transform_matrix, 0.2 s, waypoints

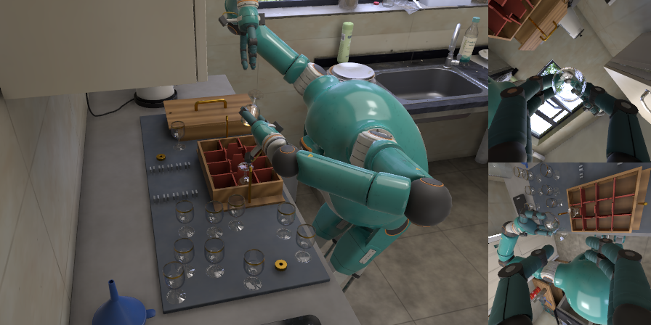R 355 -37 371, 5 51 -86, -7 -86 -51, 48, tips 0 -33 145, 12 32 146, -12 31 147. L 384 95 271, 10 -99 -3, 69 5 72, 39, tips 0 28 145, 12 -28 147, -12 -28 147. Base. Camera 658 1084 828, -21 -80 -57, -97 24 2
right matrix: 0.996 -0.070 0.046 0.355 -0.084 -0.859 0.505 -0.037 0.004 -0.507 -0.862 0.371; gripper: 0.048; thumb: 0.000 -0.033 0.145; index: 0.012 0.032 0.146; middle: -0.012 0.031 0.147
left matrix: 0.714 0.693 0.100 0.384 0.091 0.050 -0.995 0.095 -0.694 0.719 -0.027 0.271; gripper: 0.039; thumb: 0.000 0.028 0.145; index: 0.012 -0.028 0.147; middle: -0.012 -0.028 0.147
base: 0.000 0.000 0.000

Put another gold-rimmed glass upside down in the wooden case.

right matrix: 0.997 -0.067 0.044 0.355 -0.080 -0.859 0.506 -0.037 0.004 -0.508 -0.861 0.371; thumb: 0.000 -0.032 0.145; index: 0.012 0.031 0.146; middle: -0.012 0.032 0.147
left matrix: 0.486 0.874 0.019 0.377 -0.051 0.050 -0.997 0.070 -0.872 0.484 0.069 0.272; gripper: 0.024; thumb: 0.000 0.019 0.143; index: 0.012 -0.021 0.145; middle: -0.012 -0.021 0.144
base: 0.001 0.000 0.000
